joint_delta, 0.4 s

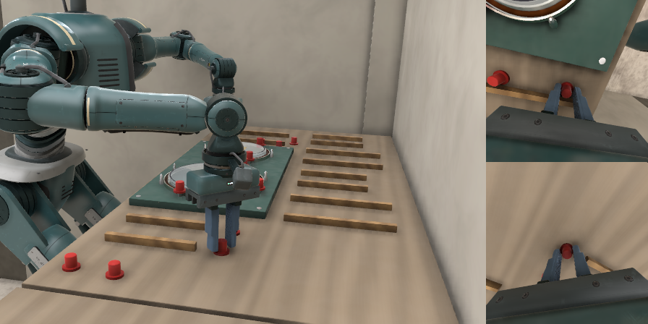R joints 78 63 -80 82 -95 88 -117, 493 -425 21, -1 0 -100, -71 -71 1, 23. L joints 98 82 -109 132 -97 81 -40, 315 315 19, 0 0 -100, -100 1 0, 24. Torso joints 279. Base. Camera 668 -1174 372, -18 95 -27, 98 20 3

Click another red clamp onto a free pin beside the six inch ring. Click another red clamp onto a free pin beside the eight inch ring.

R494499499499498492500477 L492499496497490492501476
